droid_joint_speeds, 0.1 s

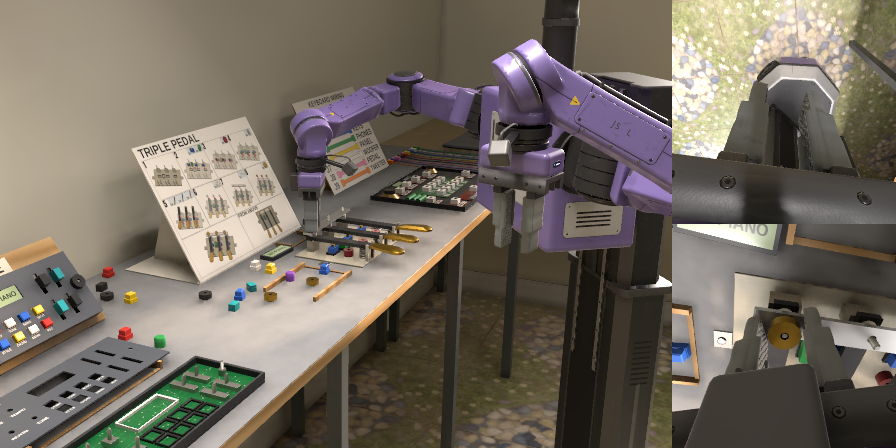R joints 106 72 67 115 62 98 -151, 451 -315 66, 0 0 -100, -29 -96 0, 32. L joints 99 103 113 123 2 -164 -44, 309 441 264, 0 0 -100, 61 -79 0, 27. Torso joints 687. Base. Camera 736 1379 597, -19 -94 -30, -98 20 0

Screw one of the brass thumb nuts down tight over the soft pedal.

[-0.08, 0.00, 0.09, 0.00, -0.03, 0.03, 1.89, 0.85, 0.00, 0.00, -0.01, 0.00, -0.01, 0.00, 0.00, 0.71, 0.000, 0.000, 0.000, 0.00]
